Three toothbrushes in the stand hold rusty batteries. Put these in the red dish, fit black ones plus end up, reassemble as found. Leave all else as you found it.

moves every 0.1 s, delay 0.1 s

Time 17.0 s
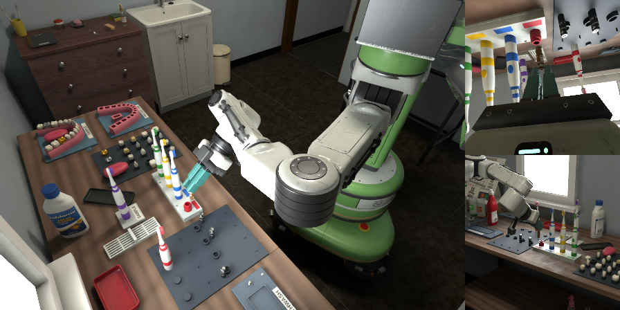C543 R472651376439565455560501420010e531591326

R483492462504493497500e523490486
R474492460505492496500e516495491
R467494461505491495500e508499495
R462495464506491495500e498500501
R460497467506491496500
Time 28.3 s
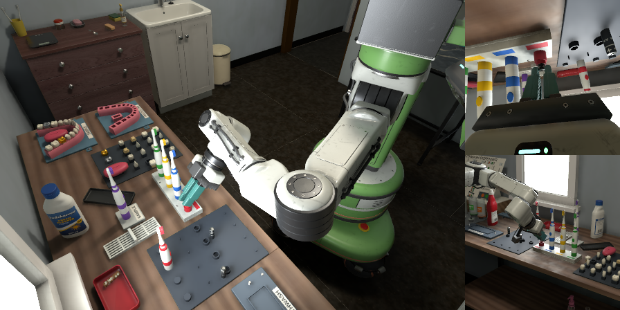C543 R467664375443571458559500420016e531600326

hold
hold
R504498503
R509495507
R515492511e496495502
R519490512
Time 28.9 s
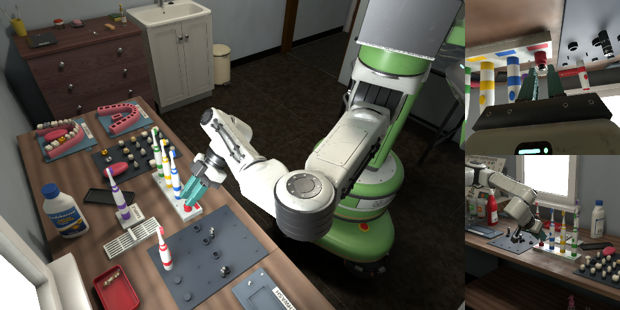C543 R469664376443571458559500420021e531600326

R516492506500501500500
R510495495500503499516
R502498479500505500500
R497501467500506500500e536486477
R494503458500507500500e543484476
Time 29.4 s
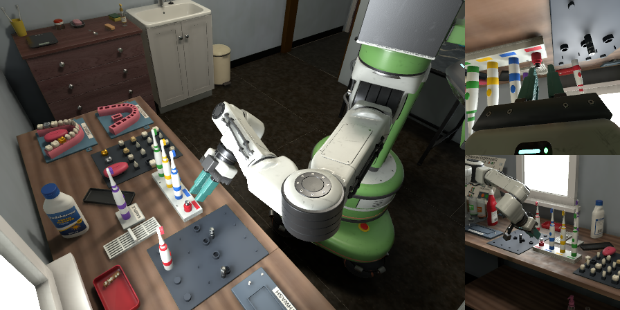C543 R475660375441571461556500417021e536597322

R493503454500508500500e548487477
R493504452500509500500e550488480
R494504452500509500500e546486485
R494503455500508500500e540488489
R495501461500506500500e530489493
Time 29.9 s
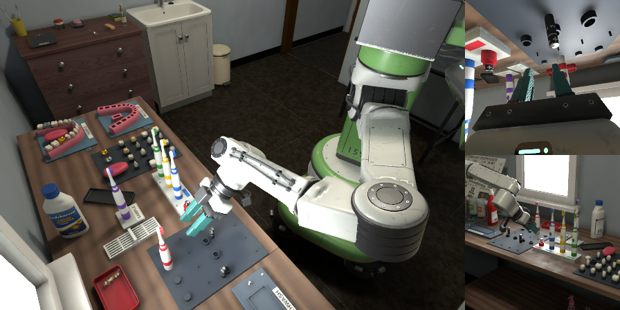C543 R472663351436571469543500410037e560590311

R497502472501505500500e519492497
R498500483
R499500492500501500500
hold
hold
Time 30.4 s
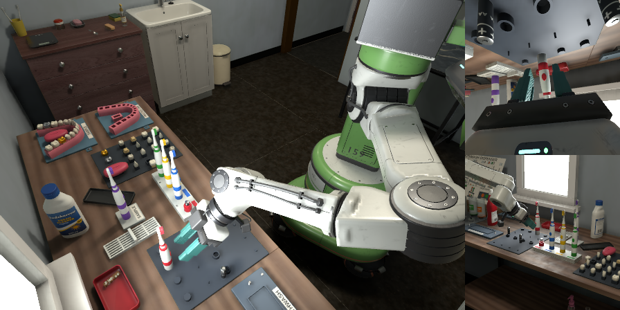C543 R470663338434571474536500407037e570586309

hold
hold
hold
R499501501
hold
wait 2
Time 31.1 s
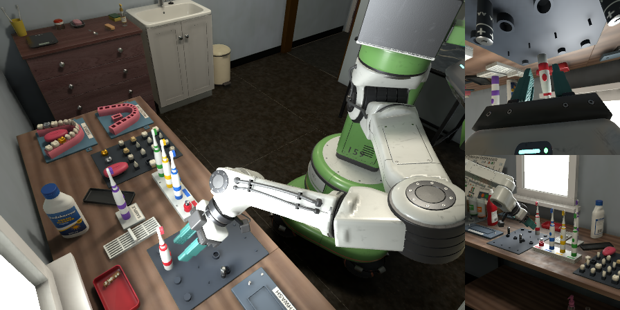C543 R470664338434571474536500407037e569586309

R497501499
R492502497
R484504494
R480505492
R482504492e487501503
R486503494
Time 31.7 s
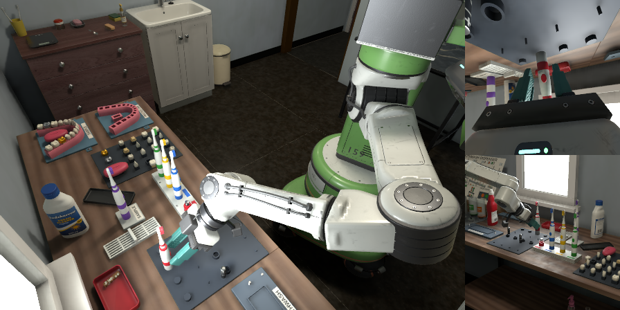C543 R464665336434571474536500407037e565588310

R491502496
R494501498
hold
R499500500
hold
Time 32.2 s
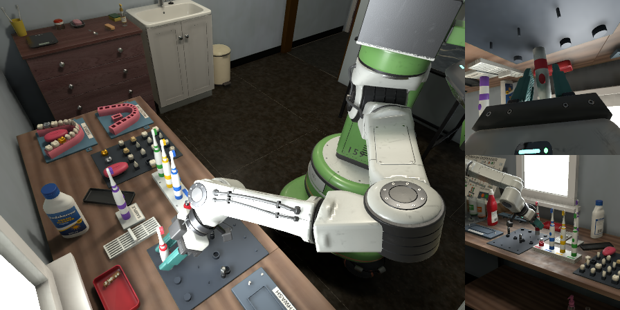C543 R459666334434571474536500407037e562589311

R500500500500500500463
hold
hold
hold
hold
hold
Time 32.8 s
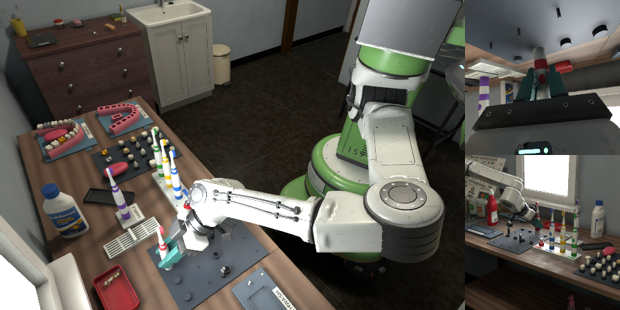C543 R459667334434571474536500407025e562589311

R500496500
R500489500
R501483504
R503480510500499500500e501485501
R507481520500497500500e495487503
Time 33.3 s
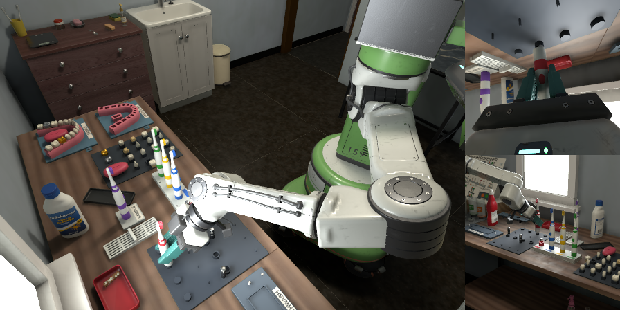C543 R459662335434571474537500407025e562586311

R512487533500495500500e488495504
R515492543500493500500e478502507
R517494548500492500500e470504510
R518494550500492500500e465505513
R518493550499492500500e459506517
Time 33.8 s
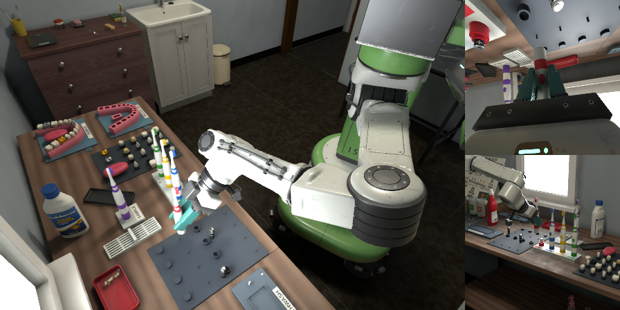C543 R467656355438571467547500412024e554584314

R517494549499492500500e456505520
R516494546500493500500e457507523
R512495537500494500500e463507523
R506497524500495500500
R496499509
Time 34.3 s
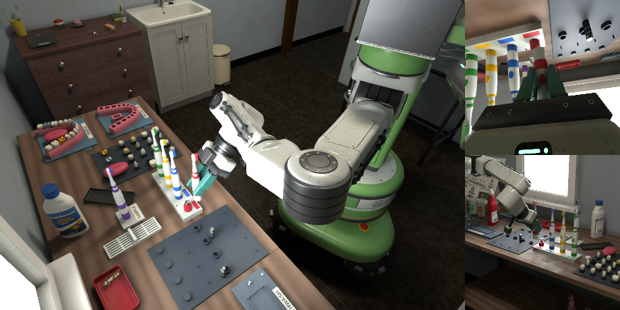C543 R475653378442571459557500418025e533587325

R485499495500499500500
R481500489
R483501489
R489500492e503498498
Re501496500
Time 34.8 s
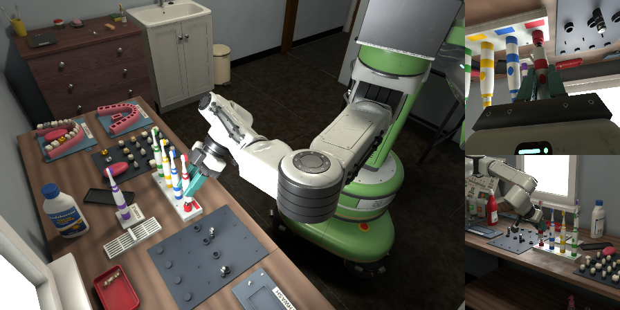C543 R468653375443571458559500419025e531588326

R499499499
hold
hold
hold
R500505500
R500509500
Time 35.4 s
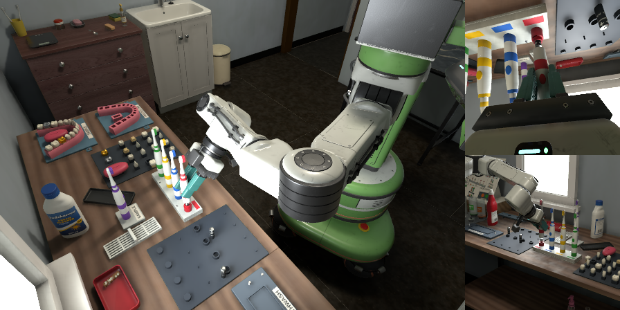C543 R467653375443571458559500419025e531587326

R500512500
R501512501
R500511501
R500510500
R501510500
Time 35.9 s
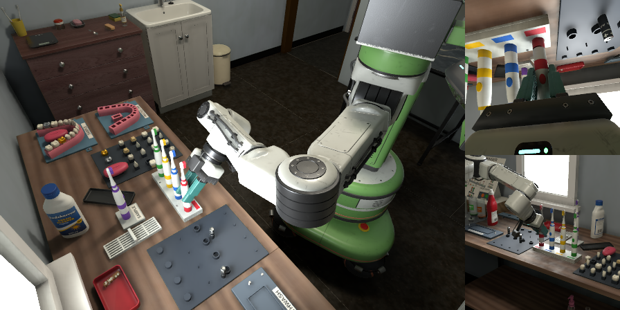C543 R467659375443570458559500419025e531592326

R501514500e498506501
R500517500
R500518500
R501515500
R501512500
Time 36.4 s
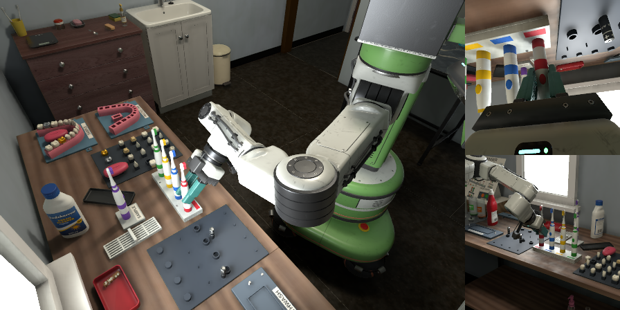C543 R467659375441569457559500419025e530592327

R501508501
R501505501
R501504501
hold
hold
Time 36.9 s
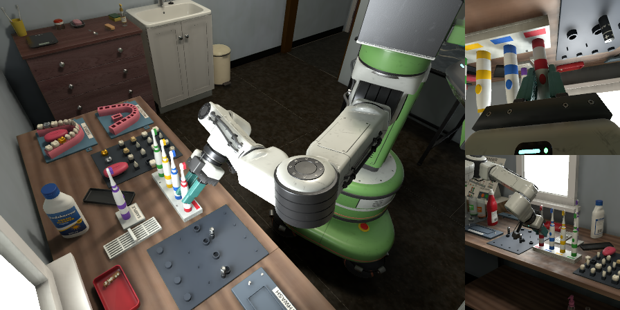C543 R467659375442569458559500419025e530592326

R501504501501500498513
hold
hold
hold
hold
hold
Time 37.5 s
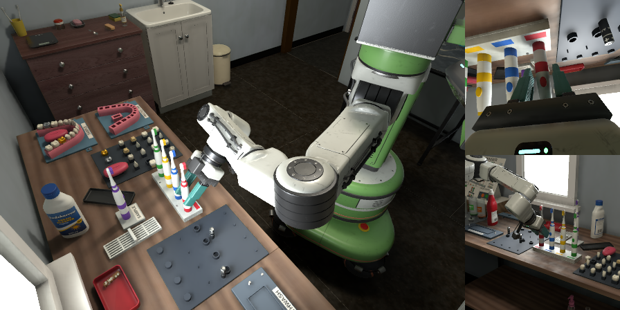C543 R467660375443571458559500419038e530593326

R502500502
R506500504
R513499510e495499504
R520499515e492501506
R518499519e488504509
R509499521e484505513
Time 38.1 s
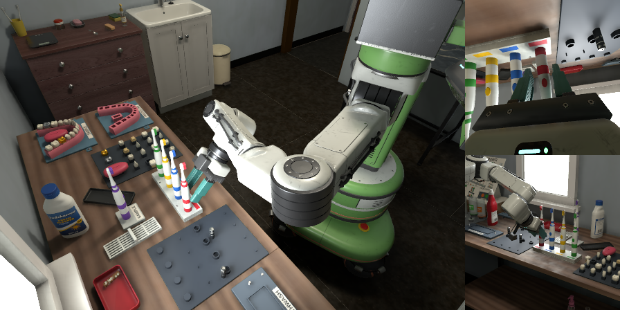C543 R472660379443571458559500419038e529593328

R497499523e480505517
R487498524e477505520
R483498522e479504519
R487499516e485502515
R492498509
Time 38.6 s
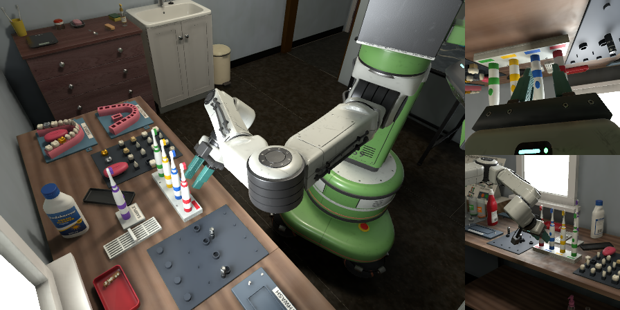C543 R470660390443571458559500419038e519595337

hold
hold
hold
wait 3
R500500499
hold
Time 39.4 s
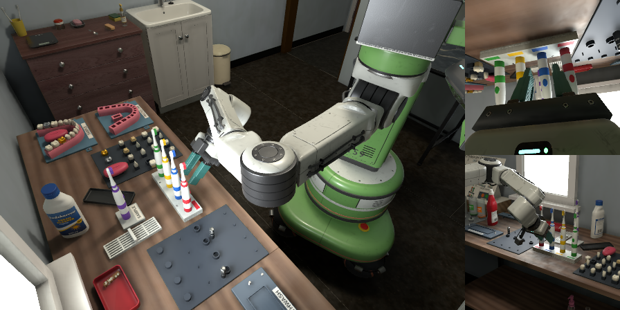C543 R468659393443571458559500419038e517595339

hold
hold
R497499498
R493499494
R487499490
R482500487
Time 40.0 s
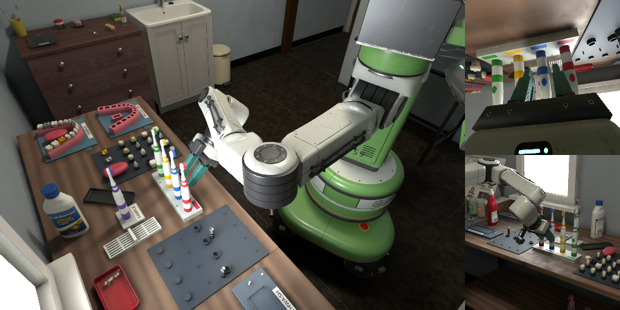C543 R466659391443571458559500419038e518595338

R484500488
R489500491e502496497
R492499494
R495500496
R498500498
